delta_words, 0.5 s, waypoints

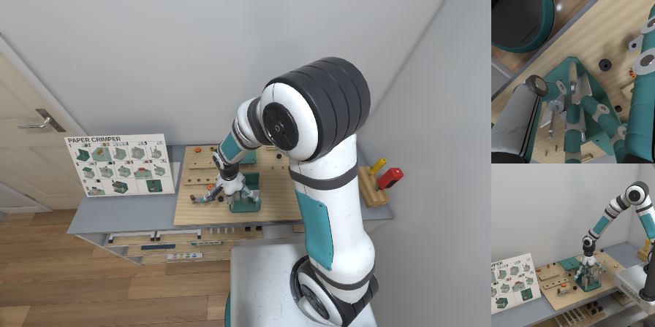R -57 745 391, 0 100 0, 2 0 100, 21, tips 0 -18 146, 110 -36 132, 11 15 147, -11 15 146, -111 -36 130. Base. Camera 905, 0 81 59, 100 0 0

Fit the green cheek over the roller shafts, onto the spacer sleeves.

R up 23 tipaway 0i503499497m500500500r500500500l499500499 B500500500
